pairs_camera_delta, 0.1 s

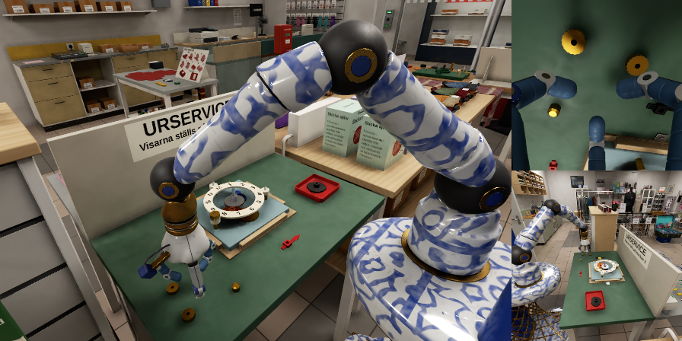R -134 231 606, 2 86 51, -47 -44 77, 44, tips 0 -30 133, 26 15 133, -26 15 133. Base. Camera 549, -2 -87 -49

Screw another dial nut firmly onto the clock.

position x=-3 y=+28 z=-21 rotation rx=-0.6 ry=-21.1 rz=-12.6 grip=+1 thumb thumb_x=+0 thumb_y=+0 thumb_z=+0 index index_x=+0 index_y=+0 index_z=+0 middle middle_x=+0 middle_y=+0 middle_z=+0 | base forward=+0 left=+0 turn_left=+0.0
